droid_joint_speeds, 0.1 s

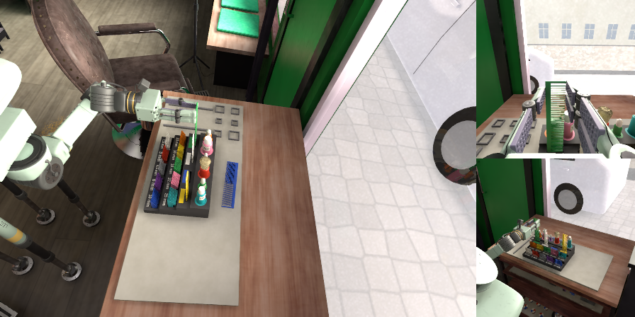R joints -82 86 40 134 126 68 -50, 696 126 224, 100 1 0, 1 -100 1, 35. Torso joints 423. Base. Camera 767 -429 798, 11 57 -81, 99 4 16

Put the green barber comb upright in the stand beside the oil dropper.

[-0.01, -0.06, 0.04, 0.05, 0.05, -0.01, -0.01, 0.77, 0.000, 0.000, 0.000, 0.00]
